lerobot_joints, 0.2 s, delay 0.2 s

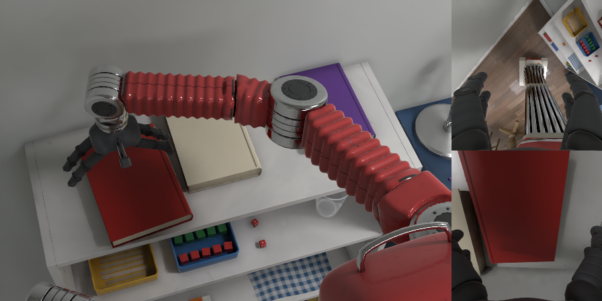R joints 73 32 -70 62 72 -92 -23, 632 -286 66, 1 0 -100, 65 76 1, 126, tips 18 -100 127, 18 102 129, -18 102 129, -18 -103 129. L joints 93 37 -78 116 -82 101 -10, 408 119 231, 0 0 -100, 0 -100 0, 126, tips 18 74 147, 18 -74 147, -18 -74 147, -18 74 147. Torso joints 663. Camera 108 287 1292, 24 -48 -84, -88 -47 1
{"right_j1.pos": 72.7, "right_j2.pos": 32.3, "right_j3.pos": -69.5, "right_j4.pos": 62.2, "right_j5.pos": 71.5, "right_j6.pos": -92.0, "right_j7.pos": -22.9, "right_grip.pos": 100, "right_thumb_x.pos": 18.5, "right_thumb_y.pos": -100.2, "right_thumb_z.pos": 127.4, "right_index_x.pos": 18.4, "right_index_y.pos": 101.7, "right_index_z.pos": 128.9, "right_middle_x.pos": -18.4, "right_middle_y.pos": 101.7, "right_middle_z.pos": 128.9, "right_ring_x.pos": -18.4, "right_ring_y.pos": -102.5, "right_ring_z.pos": 128.8, "left_j1.pos": 92.7, "left_j2.pos": 36.6, "left_j3.pos": -78.4, "left_j4.pos": 115.5, "left_j5.pos": -82.3, "left_j6.pos": 100.9, "left_j7.pos": -10.1, "left_grip.pos": 100, "left_thumb_x.pos": 18.4, "left_thumb_y.pos": 74.0, "left_thumb_z.pos": 146.6, "left_index_x.pos": 18.4, "left_index_y.pos": -74.1, "left_index_z.pos": 146.5, "left_middle_x.pos": -18.4, "left_middle_y.pos": -74.1, "left_middle_z.pos": 146.5, "left_ring_x.pos": -18.4, "left_ring_y.pos": 74.1, "left_ring_z.pos": 146.5, "t1.pos": 663.1}

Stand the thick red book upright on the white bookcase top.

{"right_j1.pos": 72.1, "right_j2.pos": 34.4, "right_j3.pos": -69.0, "right_j4.pos": 65.4, "right_j5.pos": 72.3, "right_j6.pos": -92.8, "right_j7.pos": -23.4, "right_grip.pos": 100, "right_thumb_x.pos": 18.4, "right_thumb_y.pos": -101.1, "right_thumb_z.pos": 126.5, "right_index_x.pos": 18.4, "right_index_y.pos": 102.0, "right_index_z.pos": 128.4, "right_middle_x.pos": -18.4, "right_middle_y.pos": 102.0, "right_middle_z.pos": 128.4, "right_ring_x.pos": -18.4, "right_ring_y.pos": -101.9, "right_ring_z.pos": 129.5, "left_j1.pos": 92.7, "left_j2.pos": 36.5, "left_j3.pos": -78.4, "left_j4.pos": 115.5, "left_j5.pos": -82.4, "left_j6.pos": 100.9, "left_j7.pos": -10.1, "left_grip.pos": 100, "left_thumb_x.pos": 18.4, "left_thumb_y.pos": 74.0, "left_thumb_z.pos": 146.6, "left_index_x.pos": 18.4, "left_index_y.pos": -74.1, "left_index_z.pos": 146.5, "left_middle_x.pos": -18.4, "left_middle_y.pos": -74.1, "left_middle_z.pos": 146.5, "left_ring_x.pos": -18.4, "left_ring_y.pos": 74.1, "left_ring_z.pos": 146.5, "t1.pos": 663.1}
